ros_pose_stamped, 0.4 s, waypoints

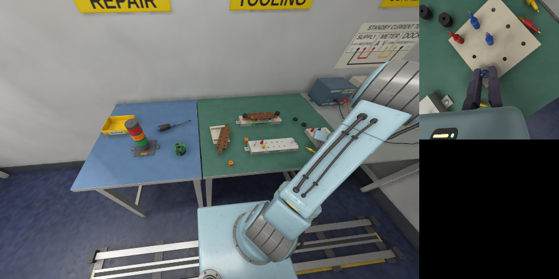R 407 -441 45, 57 -32 -76, -50 -87 -1, 12. Base. Camera 17 176 585, 64 -6 -77, -10 -100 0
pose: {position: {x: 0.4068, y: -0.4410, z: 0.0452}, orientation: {x: 0.907, y: -0.241, z: 0.335, w: 0.086}}
gripper: {position: 0.0120}
base: {forward: 0.0000, left: 0.0000, turn_left: 0.000}

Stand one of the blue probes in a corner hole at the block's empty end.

pose: {position: {x: 0.4054, y: -0.3999, z: 0.1064}, orientation: {x: 0.919, y: -0.189, z: 0.339, w: 0.067}}
gripper: {position: 0.0021}
base: {forward: 0.0000, left: -0.0005, turn_left: 0.000}
